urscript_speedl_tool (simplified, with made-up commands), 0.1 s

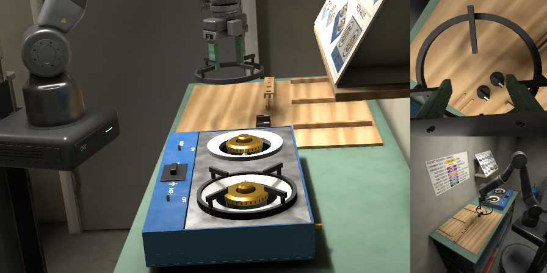R 24 421 1702, 0 100 0, 76 0 65, 74. Base. Camera 1416, -3 34 94, 100 8 0

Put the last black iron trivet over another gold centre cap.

speedl(in_tool([-0.182, -0.145, 0.002, -0.01, 0.02, -0.05]), a=5)
rq_move(1)
set_base([0.000, 0.000, 0.00])
